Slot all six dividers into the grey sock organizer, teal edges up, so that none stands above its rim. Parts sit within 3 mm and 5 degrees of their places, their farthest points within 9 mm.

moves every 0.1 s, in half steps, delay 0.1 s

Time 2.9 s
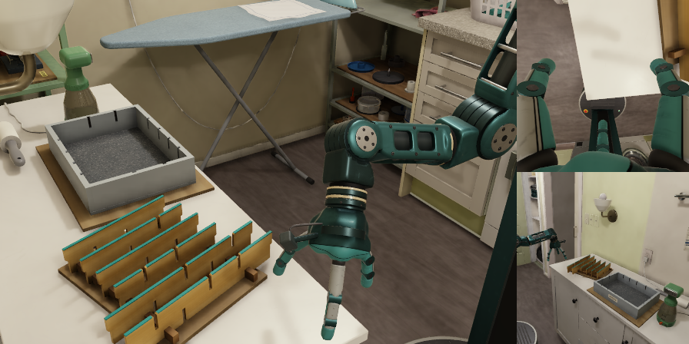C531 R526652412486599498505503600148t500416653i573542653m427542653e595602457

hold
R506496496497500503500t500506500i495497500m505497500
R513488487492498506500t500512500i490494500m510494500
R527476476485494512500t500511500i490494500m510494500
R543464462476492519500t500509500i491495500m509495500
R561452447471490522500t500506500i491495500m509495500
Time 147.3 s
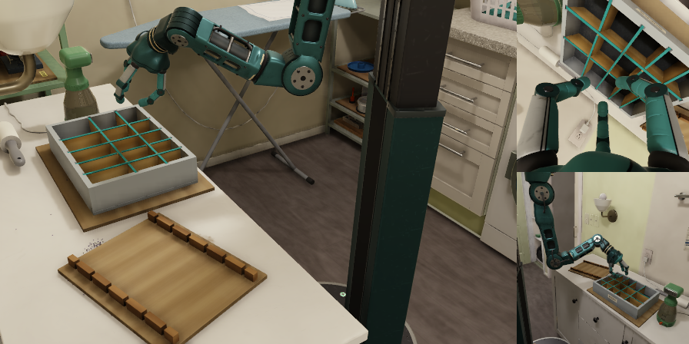C531 R425625547450587505546531417046t500469652i527516652m473516653e522606536

done
